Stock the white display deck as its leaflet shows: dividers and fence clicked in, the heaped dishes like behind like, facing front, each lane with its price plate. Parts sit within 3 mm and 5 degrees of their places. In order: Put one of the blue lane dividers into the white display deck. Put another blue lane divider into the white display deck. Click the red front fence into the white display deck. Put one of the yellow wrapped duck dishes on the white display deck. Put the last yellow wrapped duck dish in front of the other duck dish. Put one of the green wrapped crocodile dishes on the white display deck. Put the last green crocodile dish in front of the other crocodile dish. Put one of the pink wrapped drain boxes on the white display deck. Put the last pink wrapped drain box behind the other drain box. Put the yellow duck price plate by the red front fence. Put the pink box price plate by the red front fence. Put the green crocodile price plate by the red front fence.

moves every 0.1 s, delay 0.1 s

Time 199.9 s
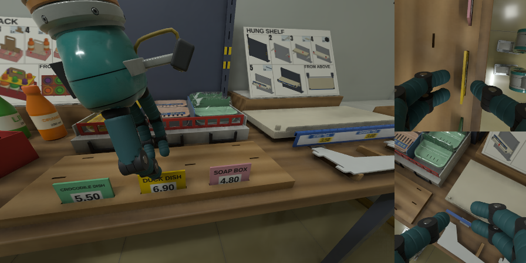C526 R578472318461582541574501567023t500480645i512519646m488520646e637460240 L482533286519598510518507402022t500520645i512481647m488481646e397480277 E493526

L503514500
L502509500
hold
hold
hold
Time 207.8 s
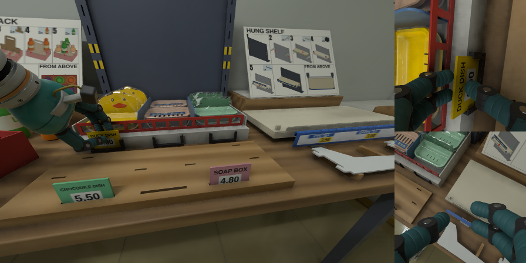C526 R578472318461582541574501567023t500480645i512519646m488520646e637460240 L440538318510577563515562423015t500516645i512483647m488484646e369481247 E493526

Li500501500
hold
L500499500
L500495500
L500491500
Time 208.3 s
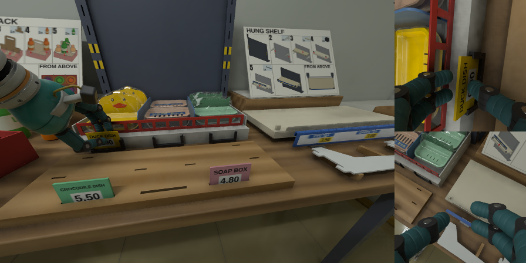C526 R578472318461582541574501567023t500480645i512519646m488520646e637460240 L440538318510577563515562423015t500517646i512484647m488484646e369481247 E493526

L500491502
L500493503
hold
L500499501
hold
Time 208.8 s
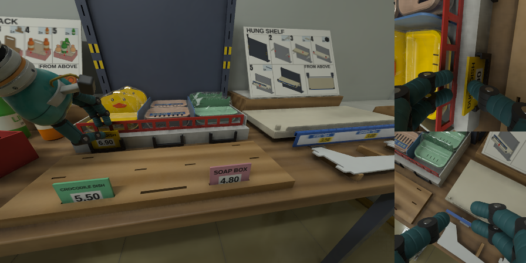C526 R578472318461582541574501567023t500480645i512519646m488520646e637460240 L440534318510577563515562423015t500517646i512484647m488484646e369479247 E493526

hold
L500500501
hold
L500500501
hold
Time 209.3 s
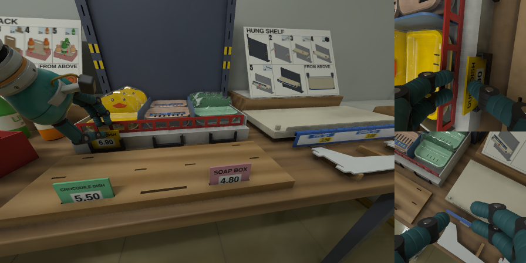C526 R578472318461582541574501567023t500480645i512519646m488520646e637460240 L440534319510577563515562423015t500517646i512484647m488484646e369479247 E493526

hold
hold
L500496498499500500500
L501491496497500500500
L501486495494500499500
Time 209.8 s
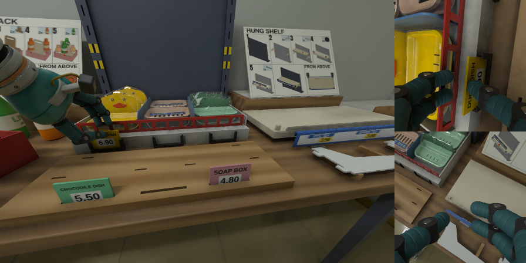C526 R578472318461582541574501567023t500480645i512519646m488520646e637460240 L440533318510578562515561422015t500517646i512484647m488484646e369478247 E493526

L501483494491500499500
L500480494489500498500e501478504
L501479493488500498500
L501482494490500499500
L501487496492500499500
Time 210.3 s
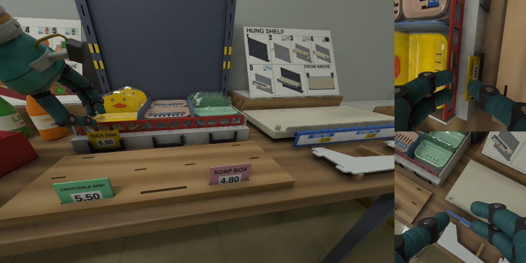C526 R578472318461582541574501567023t500480645i512519646m488520646e637460240 L441523315512587548517546413015t500517646i512484647m488484646e369468249 E493526

L500493498
hold
L500500500
hold
L502500499t500503500i500497500m500496500
L511497496498500500500
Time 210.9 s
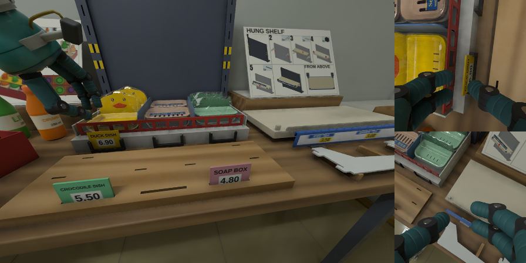C526 R578472318461582541574501567023t500480645i512519646m488520646e637460240 L441521314513589543517541410015t500517646i512484647m488484646e370467250 E493526

L522495492497500499500t500503500
L534496489496500499500
L543499485494500499500
L548500484493500499500
L548500484493500499500
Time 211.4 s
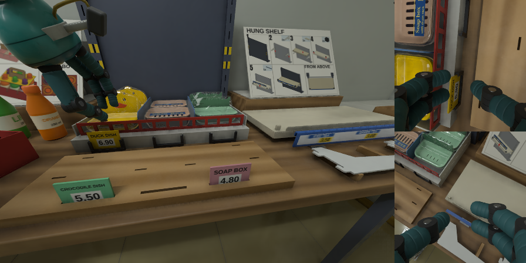C526 R578472318461582541574501567023t500480645i512519646m488520646e637460240 L457520308514592536518533407022t500520646i512481647m488481646e381470265 E493526

L548500483493500499500e537503534
L548500483494501499500
L548500484494501498500
L548500484493500498500
L548500483493500499500
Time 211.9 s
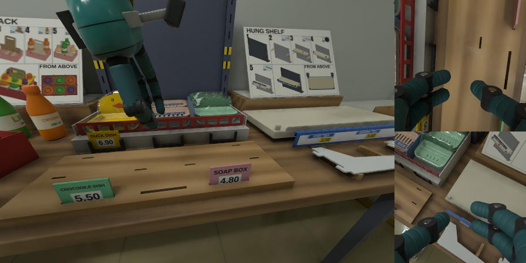C526 R578472318461582541574501567023t500480645i512519646m488520646e637460240 L484520298516596524518521404022t500520646i512481647m488480646e403472281 E493526

L548501483494500499500
L545506485494500498500
L539511487493500498500
L524517492495501499500
L510520496498501499500
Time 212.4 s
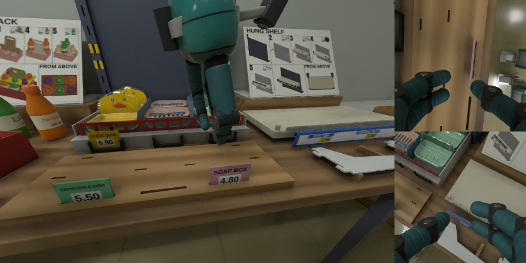C526 R578472318461582541574501567023t500480645i512519646m488520646e637460240 L507523290518598512518509402022t500520646i512481647m488480646e423477288 E493526

L503513499499500499500
L500504500
hold
hold
L502508500
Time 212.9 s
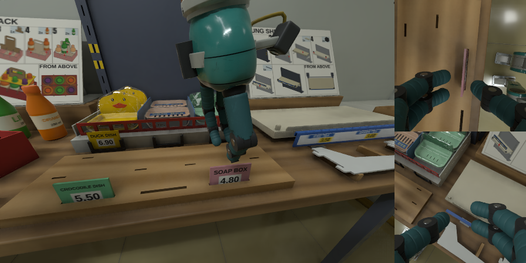C526 R578472318461582541574501567023t500480645i512519646m488520646e637460240 L508527290518598511518508402022t500520646i512481647m488480646e423479288 E493526

L503515501
L504518501
L504516500500501500500
L503515499
L502514500
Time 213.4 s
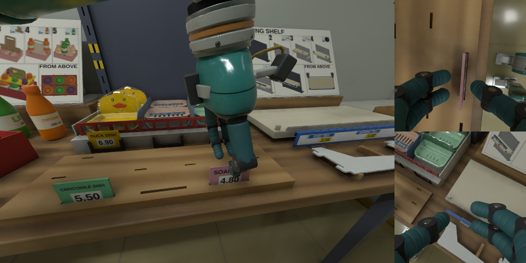C526 R578472318461582541574501567023t500480645i512519646m488520646e637460240 L510536290518598511517508402022t500520646i512481647m488480646e425484287 E493526

L502509500
hold
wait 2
Lt500495500i500505500m500504500
hold
Lt500495500i500505500
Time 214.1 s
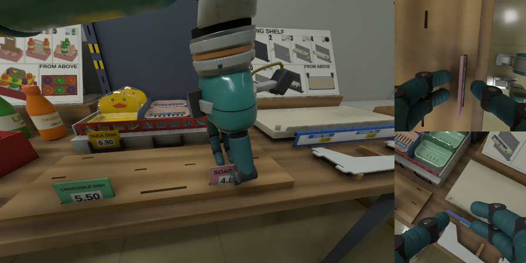C526 R578472318461582541574501567023t500480645i512519646m488520646e637460240 L511538290518598511517508402018t500518646i512483647m488482646e425485287 E493526

Lt500495500i500505500m500504500
Lt500495500i500505500m500504500
Lt500495500i500505500m500504500
Lt500495500i500505500m500504500
Lt500495500i500505500m500504500
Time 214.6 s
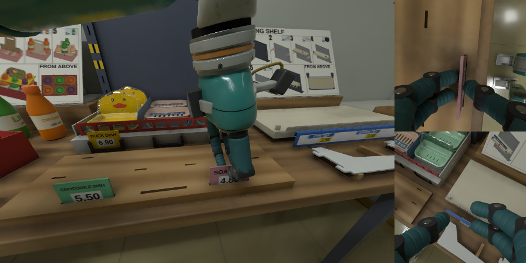C526 R578472318461582541574501567023t500480645i512519646m488520646e637460240 L511538290518598511517508402005t500511646i512490647m488487646e425485287 E493526

Lt500495500i500505500m500504500
Lt500500499i500501499m500504500
Lm500504500
Lt500498499i500503499m500499500
Lt500489496i500508497m500504498
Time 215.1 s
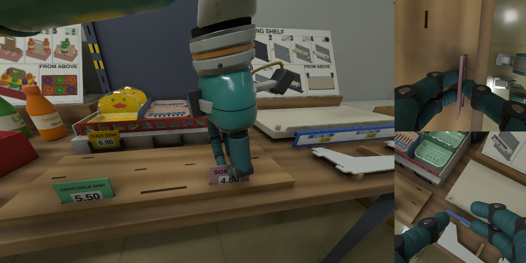C526 R578472318461582541574501567023t500480645i512519646m488520646e637460240 L511538290518598511517508402001t500510646i512492647m488492647e425485287 E493526

Lt500481492i500514495m500510495
Lt500477488i500518492m500516493
Li500519491
L500493500t500480489m500515493
L500481501
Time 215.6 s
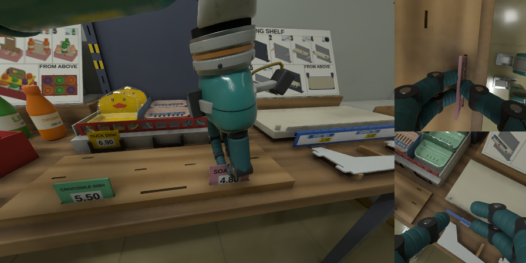C526 R578472318461582541574501567023t500480645i512519646m488520646e637460240 L511538290518598511517508402000t500506645i512492647m488492646e425484287 E493526

L496470505
L488465511
L479471521501500500500
L472484530502500500500
L467494535
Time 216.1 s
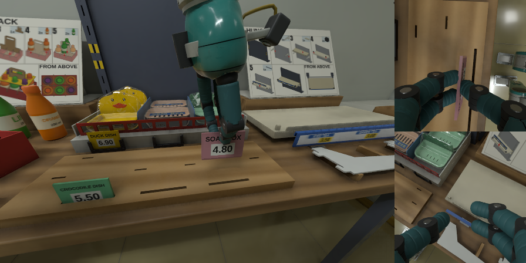C526 R578472318461582541574501567023t500480645i512519646m488520646e637460240 L504523296519598512517509402000t500507645i512493647m488492646e418475287 E493526

L465499536501500501500
L465500536502500501500
L465500536
L467501534502500500500
L471504530502500500500
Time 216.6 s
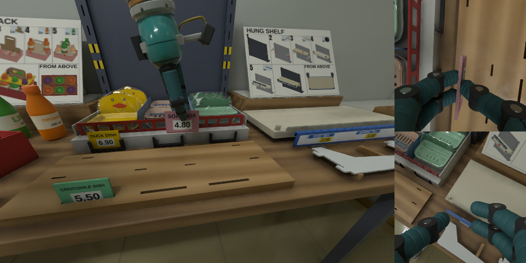C526 R578472318461582541574501567023t500480645i512519646m488520646e637460240 L485523316518597514517511402000t500507645i512493647m488492646e404474282 E493526

L479510522
L488515512
L495514505501500501500
hold
L501501500501500500500
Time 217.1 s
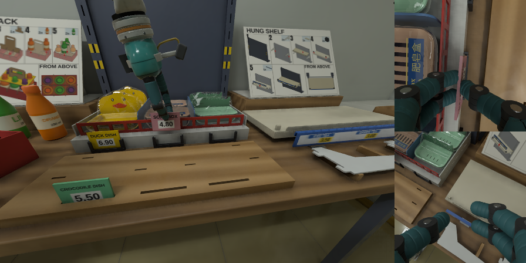C526 R578472318461582541574501567023t500480645i512519646m488520646e637460240 L477528324517597516517513402000t500507645i512493647m488492646e401477280 E493526

hold
Lm500516492
L500502500501499500500
L501504499501498499500
L501506499501498499500
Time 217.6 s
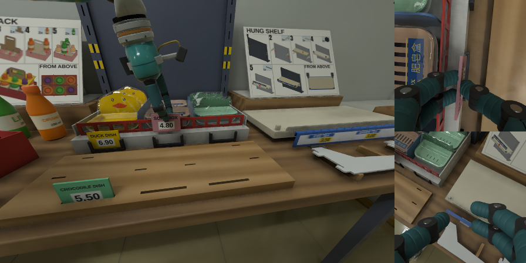C526 R578472318461582541574501567023t500480645i512519646m488520646e637460240 L478529324517597518518515403000t500507645i512493647m488492646e401477280 E493526

L500506500
L500507500501500500500
L500508500
L500507500
hold
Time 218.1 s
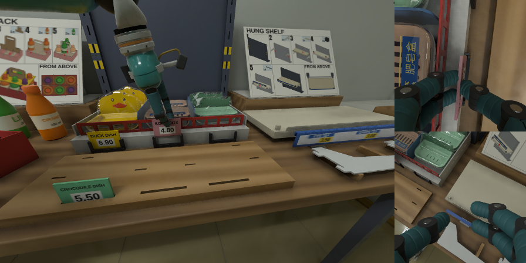C526 R578472318461582541574501567023t500480645i512519646m488520646e637460240 L478533324518597519519516403000t500507645i512493647m488492646e401479279 E493526

hold
hold
L500501500504500501500
L500503499508500501500
L500504498511500502500
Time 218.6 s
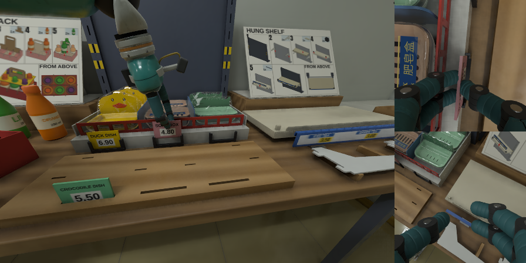C526 R578472318461582541574501567023t500480645i512519646m488520646e637460240 L478534324517595525519521404000t500507645i512493647m488492646e400480279 E493526

L500504499512499502500
L500504499512499502500
L500505499511500502500
L500504500512500502500
L500504500512500502500t500481490
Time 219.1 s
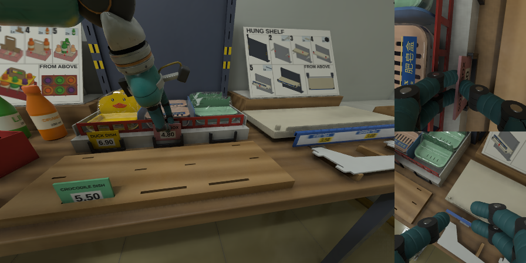C526 R578472318461582541574501567023t500480645i512519646m488520646e637460240 L478536324514588545518542411000t500506645i512492648m488492646e398482277 E493526

L500504499512500502500
L500505499511500502500
L500506501510500502500i500521489m500517491
L500505501509500501500
L499503501
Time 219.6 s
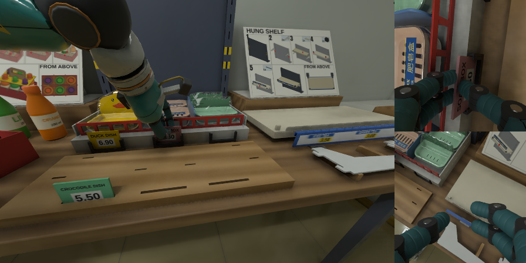C526 R578472318461582541574501567023t500480645i512519646m488520646e637460240 L478538323511579560517559421000t500506645i512491648m488492646e398486276 E493526

L499501502502500501500
hold
hold
Lt500491496i500511495m500509496
Lt500500501i500501500m500501500
Lt500502500i500499500m500499500
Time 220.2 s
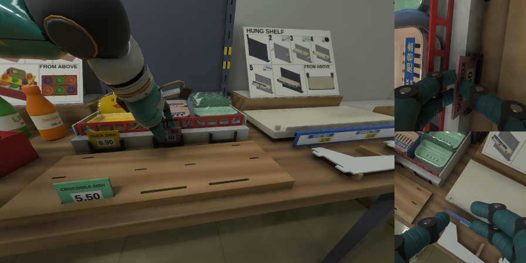C526 R578472318461582541574501567023t500480645i512519646m488520646e637460240 L478538323511578561516560421000t500507645i512491648m488491647e398487276 E493526

Lt500503500i500498500m500498500
Lt500504500i500497499m500497499
Lt500508500i500493498m500493499
Lt500509500i500494498
L500501500i500497499m500497500
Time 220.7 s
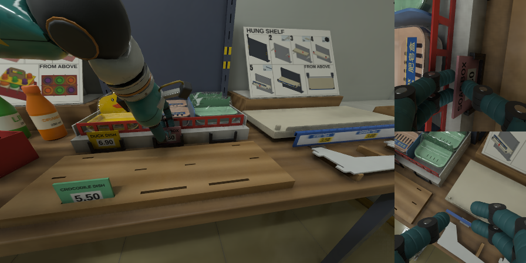C526 R578472318461582541574501567023t500480645i512519646m488520646e637460240 L478538324511578562516560422010t500513645i512485648m488486646e398487276 E493526

Lt500502500i500500499
hold
hold
Li500501500
L500497500
L500493500
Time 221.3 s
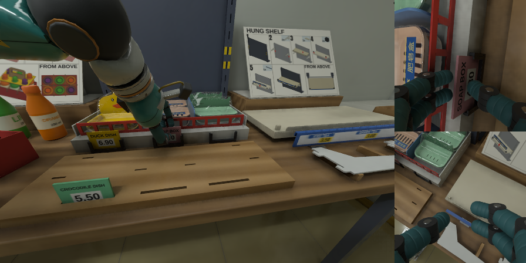C526 R578472318461582541574501567023t500480645i512519646m488520646e637460240 L478538324511578562516560422015t500517645i512484646m488484647e398487276 E493526

L500491501
L500492502
L500495502
L500498502
hold
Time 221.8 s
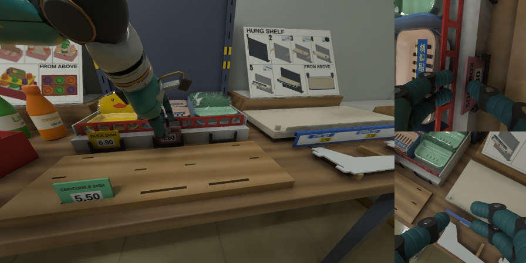C526 R578472318461582541574501567023t500480645i512519646m488520646e637460240 L478534324511578562516560422015t500517645i512484646m488484647e398485276 E493526

hold
L500500500
hold
hold
L500500501
hold
L500500500
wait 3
L500500501
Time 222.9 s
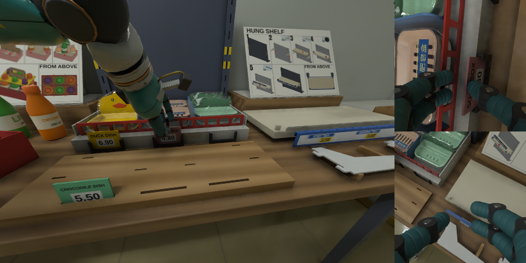C526 R578472318461582541574501567023t500480645i512519646m488520646e637460240 L478534325511578562516560422015t500517645i512484646m488484647e398485276 E493526

hold
hold
hold
L500496498499500500500
L500491496498500499500
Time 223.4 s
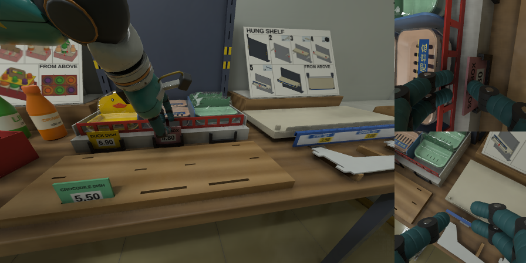C526 R578472318461582541574501567023t500480645i512519646m488520646e637460240 L478534325511578562516560421015t500517645i512484646m488484647e398484276 E493526

L500486495494500499500
L501482494491500499500
L501479493489500498500
L501479493488500498500
L500482494490500499500
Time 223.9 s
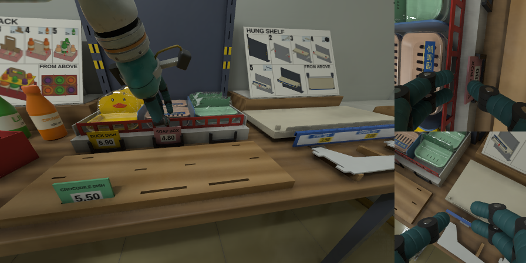C526 R578472318461582541574501567023t500480645i512519646m488520646e637460240 L478525321513586550518548414015t500517645i512484646m488484647e397476278 E493526

L501487495492500499500
L501493497
L500498499
hold
hold
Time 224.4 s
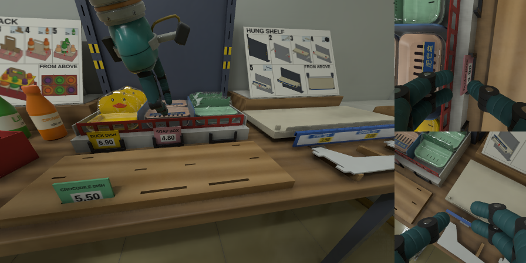C526 R578472318461582541574501567023t500480645i512519646m488520646e637460240 L478521319514590542518539410015t500517645i512484646m488484647e398474278 E493526

E502500
E518500
E544500
E567500
E571500
E553500
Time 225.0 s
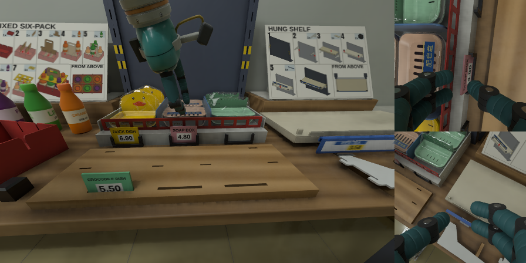C526 R594472302470582548585501552023t500480645i512519646m488520646e637460214 L496521321522590539501539408015t500517645i512484646m488484647e409474296 E503526

hold
hold
hold
hold
hold
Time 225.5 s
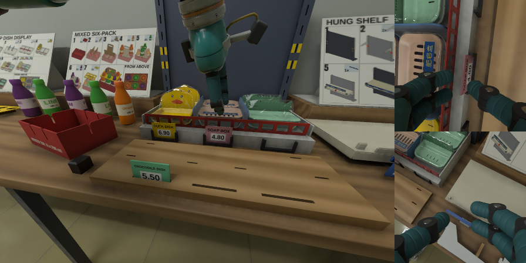C526 R603472287477582552592501540023t500480645i512519646m488520646e634460194 L510521320527590535488539409015t500517645i512484646m488484647e420474307 E511526

hold
L492497494498500501500t500503500i500497500m500497500
L483495487496500501500t500504500
L473496480494500501500i500497500m500497500
L466500475492501502500
L464500473491501502500
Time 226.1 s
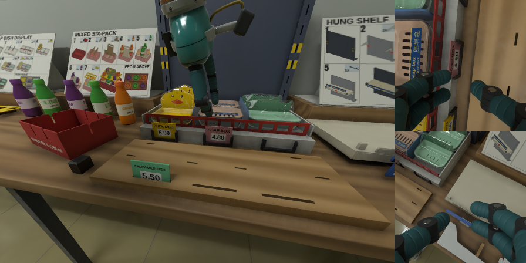C526 R603472287477582552592501540023t500480645i512519646m488520646e634460194 L499519312525593527487531406021t500520645i512481647m488481647e410472305 E511526

L463500472491501502500
L463500471491500502500
L463502472491500502500
L467507475490501502500
L472513479490501502500
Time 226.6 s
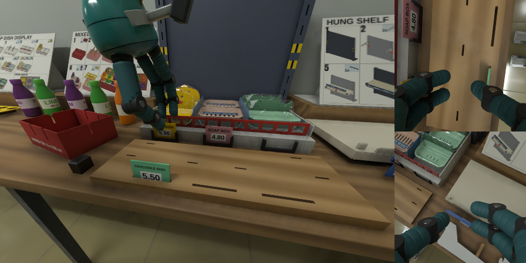C526 R603472287477582552592501540023t500480645i512519646m488520646e634460194 L479521297523597511485515402022t500520645i512481647m488481647e392469296 E511526

L482518487493500502500
L492519494496500501500
L498512498
L500504500
hold
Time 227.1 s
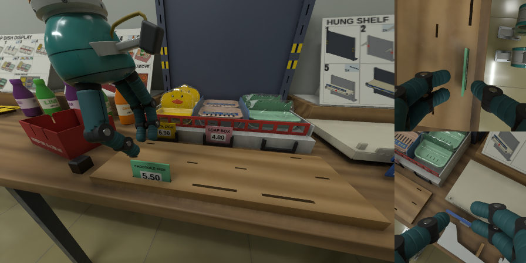C526 R603472287477582552592501540023t500480645i512519646m488520646e634460194 L474528293521598504485507401022t500520645i512481647m488481647e387472292 E511526

hold
L502507500501500500500
L503515499
L504518498
L504517498
L503516498e504507502
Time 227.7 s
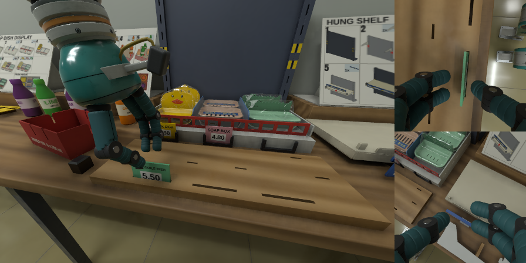C526 R603472287477582552592501540023t500480645i512519646m488520646e634460194 L476534292521598505484508402022t500520645i512481647m488481647e389477293 E511526

L502514498e503506501
L502508500
hold
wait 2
Lt500496500i500505500m500505500
hold
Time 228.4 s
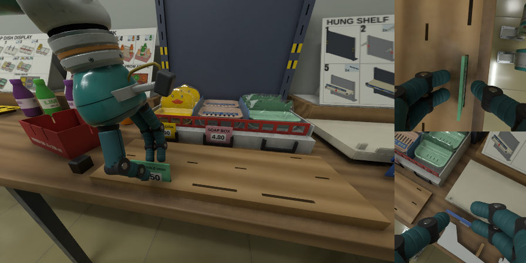C526 R603472287477582552592501540023t500480645i512519646m488520646e634460194 L477538292521598505485508402022t500520645i512481647m488481647e390478293 E511526

Lt500496500i500505500m500505500
Lt500496500i500505500m500505500
Lt500496500i500505500m500505500
Lt500496500i500505500m500505500
Lt500496500i500505500m500505500
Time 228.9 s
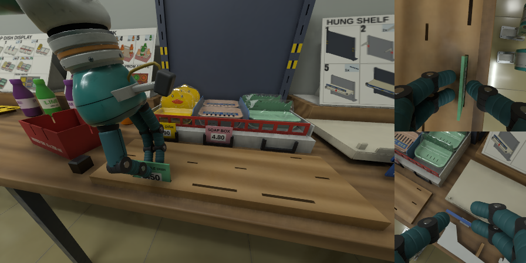C526 R603472287477582552592501540023t500480645i512519646m488520646e634460194 L477538292521598505484508402008t500514645i512489647m488489647e390478293 E511526

Lt500496500i500505500m500505500
Lt500496500i500505500m500505500
Lt500496501m500504500
Lt500494497i500505497m500505497
Lt500486492i500511494m500511494
